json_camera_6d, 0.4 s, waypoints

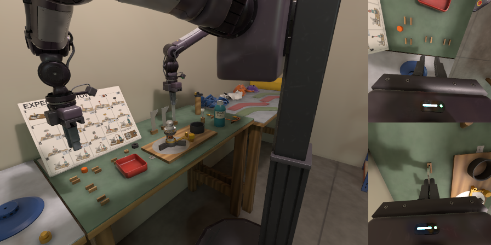R -65 -117 1109, 3 93 36, 75 22 -63, 2. L -326 66 560, 4 93 36, 77 20 -60, 22. Base. Camera 434, -4 -93 -36
{"right": {"position": [-0.065, -0.117, 1.109], "rotation": [0.664, -0.293, 0.688, 0.747, 0.220, -0.627], "gripper": 0.002}, "left": {"position": [-0.326, 0.066, 0.560], "rotation": [0.631, -0.302, 0.714, 0.775, 0.204, -0.598], "gripper": 0.022}, "base": [0.000, 0.000, 0.000]}

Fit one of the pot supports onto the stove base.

{"right": {"position": [-0.035, -0.109, 0.998], "rotation": [0.263, -0.363, 0.894, 0.964, 0.062, -0.258], "gripper": 0.000}, "left": {"position": [-0.325, 0.066, 0.559], "rotation": [0.631, -0.302, 0.715, 0.775, 0.204, -0.598], "gripper": 0.022}, "base": [0.000, 0.000, 0.000]}
